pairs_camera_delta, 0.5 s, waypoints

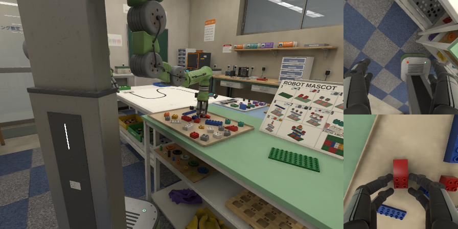R 196 -4 1171, -2 95 30, -36 28 -89, 32, tips 18 -24 147, 18 24 147, -18 24 147, -18 -24 147. L -429 -157 1190, -2 95 30, 96 9 -25, 126, tips 18 74 147, 18 -74 147, -18 -74 147, -18 74 147. Base. Camera 369, 1 -95 -30

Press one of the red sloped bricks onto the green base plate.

R: position x=+0 y=+2 z=+0 rotation rx=-0.4 ry=+0.5 rz=+0.1 grip=-21 thumb thumb_x=+0 thumb_y=+19 thumb_z=-7 index index_x=+0 index_y=-27 index_z=-10 middle middle_x=+0 middle_y=-27 middle_z=-10 ring ring_x=+0 ring_y=+27 ring_z=-10 | L: position x=-1 y=+0 z=+0 | base forward=+0 left=+0 turn_left=+0.1
